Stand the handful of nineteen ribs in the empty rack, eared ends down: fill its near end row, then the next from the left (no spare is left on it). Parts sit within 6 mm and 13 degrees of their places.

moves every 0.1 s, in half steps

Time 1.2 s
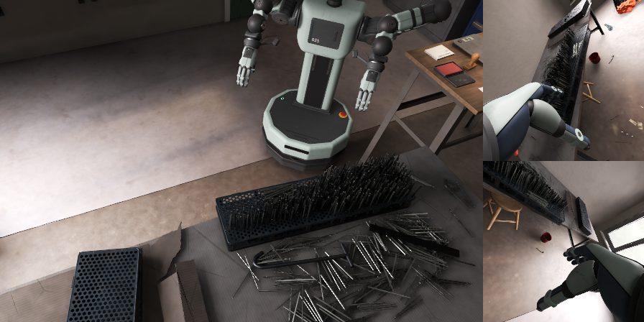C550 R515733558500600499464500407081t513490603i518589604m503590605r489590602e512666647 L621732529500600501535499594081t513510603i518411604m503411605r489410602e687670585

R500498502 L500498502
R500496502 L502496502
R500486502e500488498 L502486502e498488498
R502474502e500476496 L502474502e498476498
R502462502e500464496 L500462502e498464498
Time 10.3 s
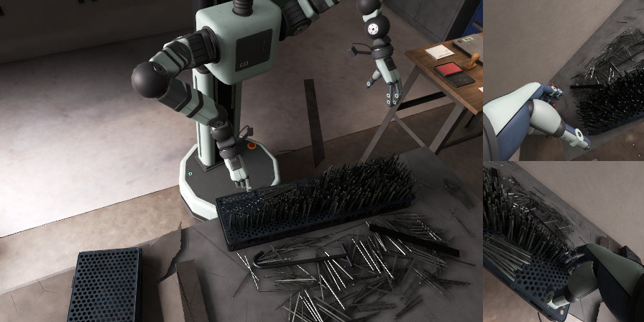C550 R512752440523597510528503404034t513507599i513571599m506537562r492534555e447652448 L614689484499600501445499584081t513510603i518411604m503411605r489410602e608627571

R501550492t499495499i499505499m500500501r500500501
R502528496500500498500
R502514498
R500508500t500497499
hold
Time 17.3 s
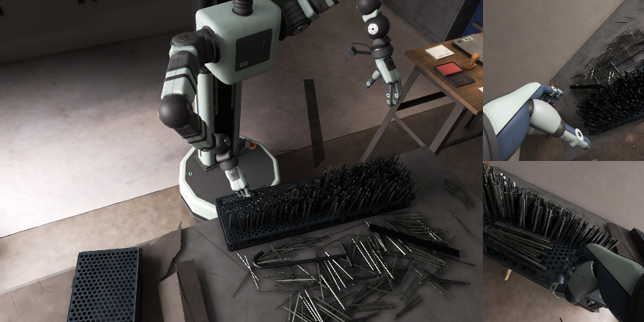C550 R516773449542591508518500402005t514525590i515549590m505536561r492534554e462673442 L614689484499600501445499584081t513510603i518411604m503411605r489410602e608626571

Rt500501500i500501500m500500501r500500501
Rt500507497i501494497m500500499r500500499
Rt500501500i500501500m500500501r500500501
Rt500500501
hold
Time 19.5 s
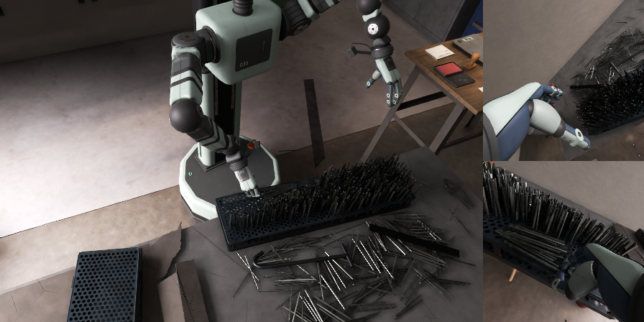C550 R524777451542590508519500402000t515532591i515547592m505536563r492534556e468677442 L614689484499600501445499584081t513510603i518411604m503411605r489410602e608626571

Rt500503500i501495500
Rt500503500
Rt500500499i500498499
Rt500502497i500497497m500500498r500500498
Rm500500497
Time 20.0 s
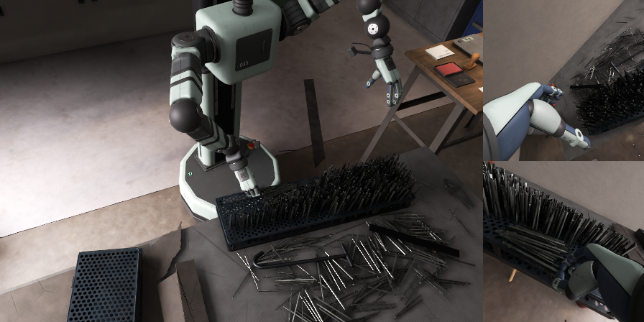C550 R524777451542590508519500402000t515532591i516545592m505536562r492534555e468677442 L614689484499600501445499584081t513510603i518411604m503411605r489410602e608626571

Rt501504498i501496498r500500497
R500498502500500502500t501503499i501497499m500500497
R500492504497500508500m500500497r500500498
R500484504495498514500r500501498
R502476500492496519500
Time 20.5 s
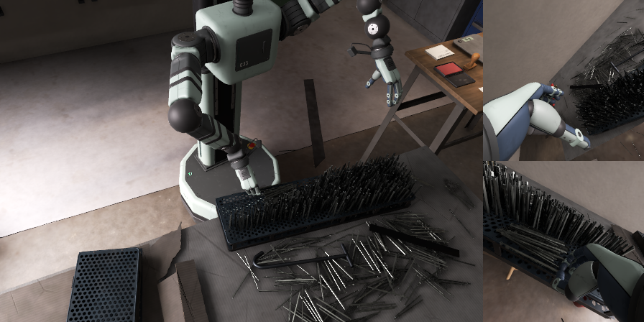C550 R524775452537593507520500402000t515532590i516544592m506537558r492534552e467677442 L614689484499600501445499584081t513510603i518411604m503411605r489410602e608626571

R504472496488494523500
R507468491484490525500e548498505
R511468487481484526500e567482509
R513468487479482528500e575480513
R515468489477480528500t500504499i500497498e573484513
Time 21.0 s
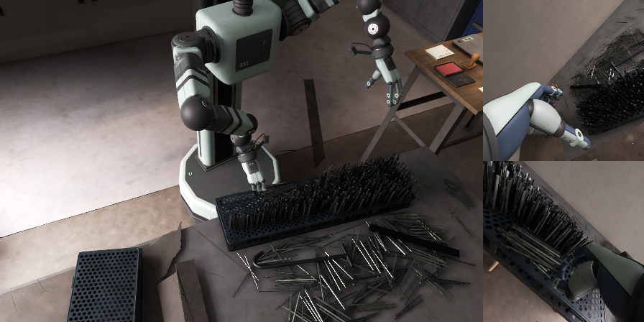C550 R526768449516599497531492405000t515532590i516544592m506537557r492535551e478675443 L614689484499600501445499584081t513510603i518411604m503411605r489410602e608626571

R517468492477480528500i500496498e578476522
R517470494479480528500m500500499r500500499e583460530
R518470496479482528500t500503498i500497498e585456538
R520472498477482526500t501503498e584458546
R522472500477482526500e578460550
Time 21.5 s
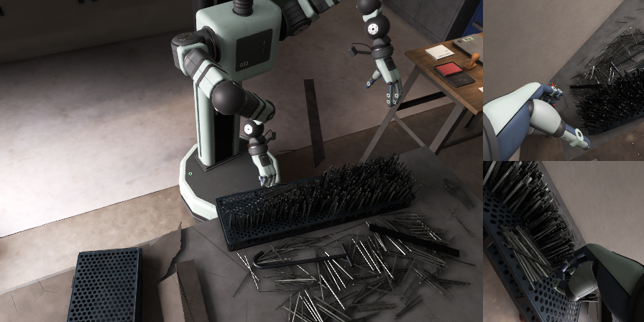C550 R531760447495598479549485414000t514532591i516544592m506537556r492535550e499666451 L614689484499600501445499584081t513510603i518411604m503411605r489410602e608626571

R522474502479482526500m500500501e569462553
R524476502479482526500r500500501e565466557
R526476505479480526500e560470560
R525478507479480528500e558472566
R525480509479482528500e554480568
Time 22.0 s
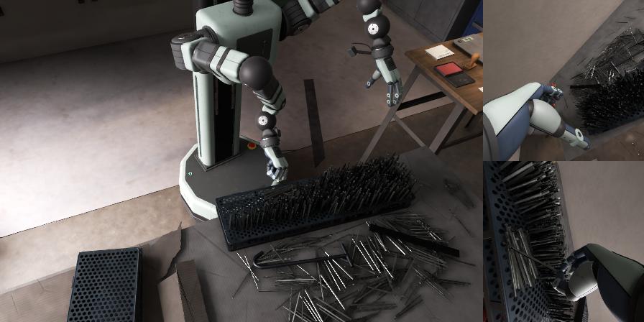C550 R537753447477589459567484428000t514532591i516545592m506537557r492535551e516657467 L614689484499600501445499584081t513510603i518411604m503411605r489410602e608626571

R519472508479482526500e539478556
R510458505480482524500
R488438499482482522500e506448541
R465420493486484521500e486422537
R455414490488488517500e472420523
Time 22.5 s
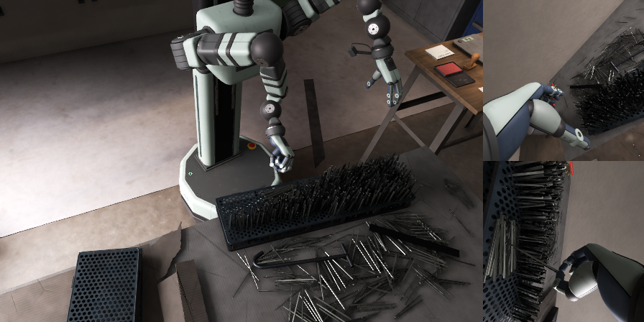C550 R537740447467574441581490442000t515532591i516545592m506537557r492535551e521646480 L614689484499600501445499584081t513510603i518411604m503411605r489410602e607626571

R459422490489492513500e468432517
R471444493493494509500e474450516
R482468496495496506500e483470510
R488482499498498504500
R492488499
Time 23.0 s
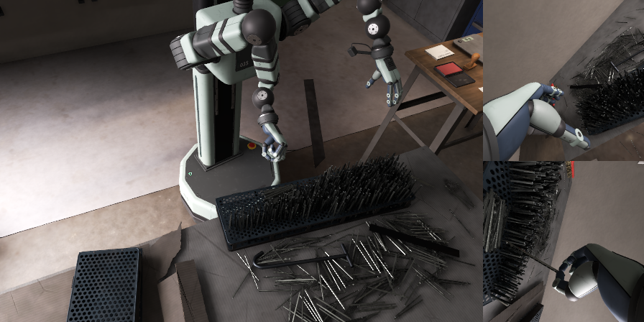C550 R531727445465568435585493447000t515532591i516545592m506537557r492535551e515634484 L614689484499600501445499584081t513510603i518411604m503411605r489410602e608627571

R494492499
hold
hold
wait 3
R496500500
hold
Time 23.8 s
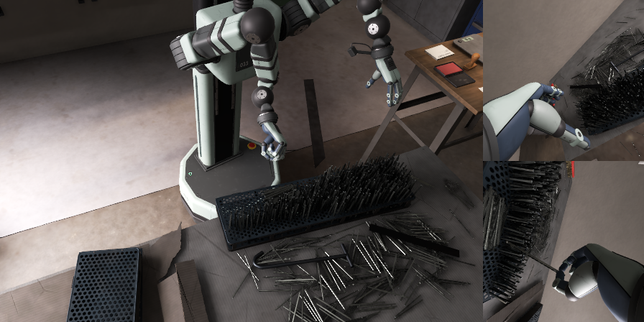C550 R530726445465568435585493447000t515532591i516545592m506537557r492535551e514633483 L614689484499600500445499584081t513510603i518411604m503411605r489410602e608627571

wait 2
R498500500
R498500498 B498500502
R497500494 B497499503
R497498492500502500500 B495499505
R495498489 B494498506
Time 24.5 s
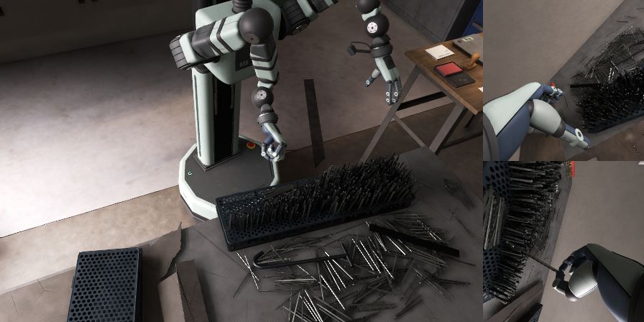C550 R530726445465568435585493447000t515532591i516545592m506537557r492535551e513633483 L614689486499600501444499583081t513510603i518411604m503411605r489410602e607627572

R497498488500504500500 B492498508
R497498486 B491497509
R498500482500504500500 B489497510
R496500480500504500500 B488497511
R496498478498506500500 B487497512
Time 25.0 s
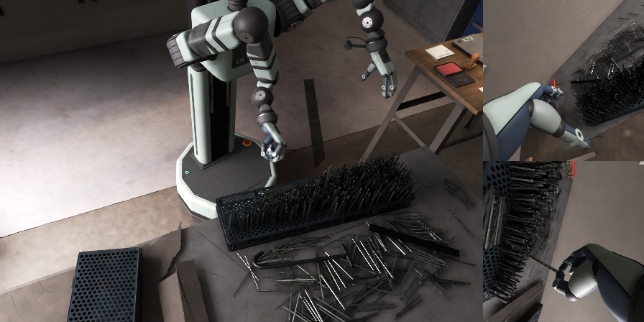C550 R530726445465567435585493447000t515532591i516545592m506537557r492535551e510633484 L612689494499600500442499581081t513510603i518411604m503411605r489410602e602627580

R496498478500506498500 B486497514
R496500476500506500500 B485496515
R497500472500506500500 B485496515
R497500472500506500500 B484496515
R495500469500506498500 B484496516
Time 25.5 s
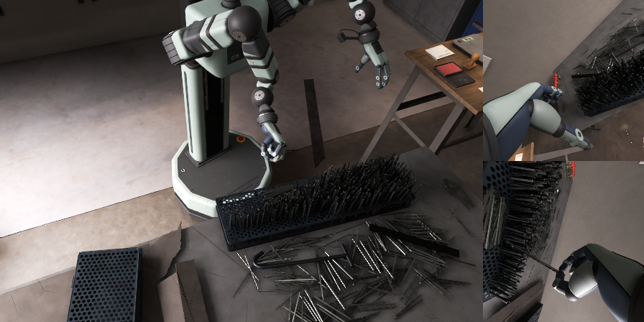C550 R530726445465567435584493447000t515532591i516545592m506537557r492535551e506634486 L610689506499600500437499578081t513510603i518411604m503411605r489410602e595627590

R497498472500506500500 B483495516
R497498472500506500500 B483495516
R495498471500506500500 B483496516
R495500471500506498500 B484496516
R499500472500506498500 B484496516
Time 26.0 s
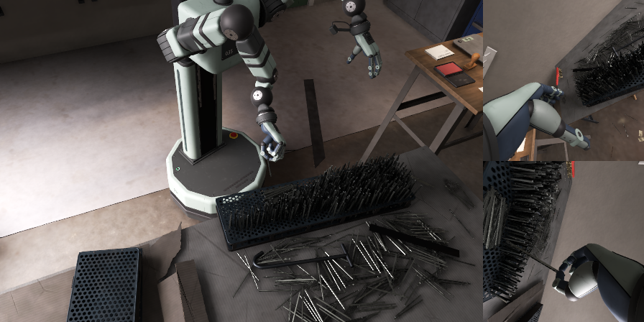C550 R530726445465567435585493447000t515532591i516545592m506537557r492535551e501634488 L606689519499600500433499574081t513510603i518411604m503411605r489410602e586627602

R497500472500506500500 B484496516
R497500474500506500500 B485496515
R496498476500506500500 B486496514
R496498476500506500500 B487496513
R496498478 B488497512
